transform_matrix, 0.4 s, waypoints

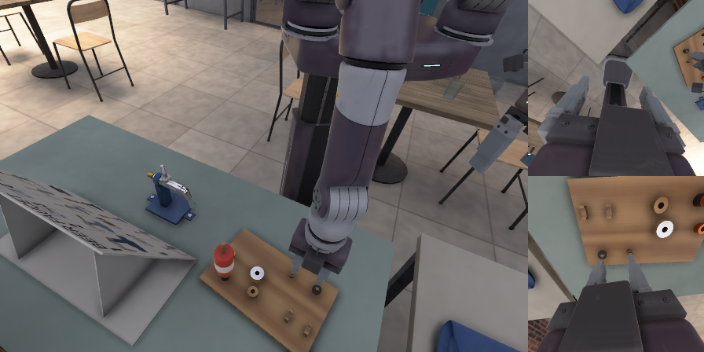R 453 -230 72, -1 -1 -100, -57 -82 1, 41. L 406 84 309, 0 0 -100, 0 -100 0, 94. Base. Camera 689 -393 583, -70 15 -70, 14 99 7
right matrix: 0.822 -0.569 -0.005 0.453 -0.569 -0.822 -0.007 -0.230 0.000 0.009 -1.000 0.072; gripper: 0.041
left matrix: 1.000 0.000 -0.002 0.406 0.000 -1.000 0.001 0.084 -0.002 -0.001 -1.000 0.309; gripper: 0.094
base: 0.000 0.000 0.000

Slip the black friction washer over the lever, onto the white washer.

right matrix: 0.819 -0.574 -0.004 0.472 -0.574 -0.819 0.002 -0.206 -0.005 0.001 -1.000 0.061
